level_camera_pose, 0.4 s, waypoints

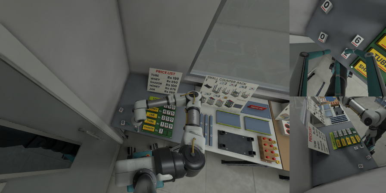R -99 1093 281, -23 97 3, 96 23 -13, 56, tips 0 -35 200, 30 17 199, -29 17 200. Base. Camera 1154, 0 89 46, 100 0 0
R475773320477597503596523487056t500500500i500500500m500500500 B500500500

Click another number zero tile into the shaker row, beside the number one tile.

R451774328470595503595530492056
